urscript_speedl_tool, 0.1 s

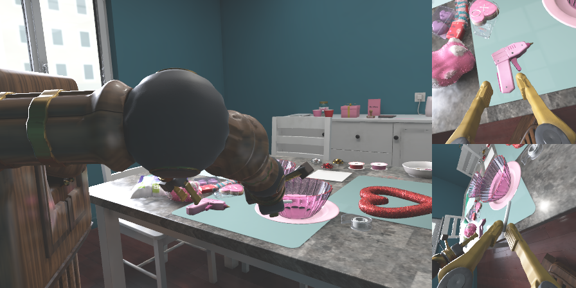R 112 254 716, 20 52 83, 12 83 -55, 5. L -103 334 1021, 40 80 45, 75 0 -66, 47. Camera 1152, -1 16 99, 100 5 0

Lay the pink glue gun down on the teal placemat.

speedl(in_tool([0.000, 0.000, 0.000, 0.00, 0.00, 0.00]), a=5) # right
rq_move(255) # right
speedl(in_tool([-0.008, 0.005, 0.035, 0.00, 0.00, 0.00]), a=5) # left
rq_move(143) # left
